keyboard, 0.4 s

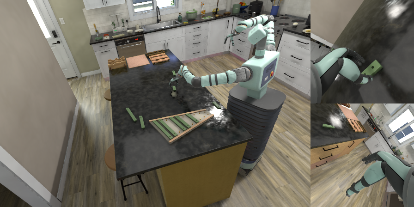R 636 634 1644, 0 100 0, -49 0 87, 81, tips 13 -10 103, 18 89 104, 3 90 105. L 78 940 1478, 0 100 1, 100 0 4, 42, tips 13 -12 105, 17 -67 106, 4 -67 105. Base. Camera 976, -7 61 79, 99 12 0

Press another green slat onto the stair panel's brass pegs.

L> f8 s2 j1 x12 thumb 0 -7 0 index 0 5 0 middle 0 5 0
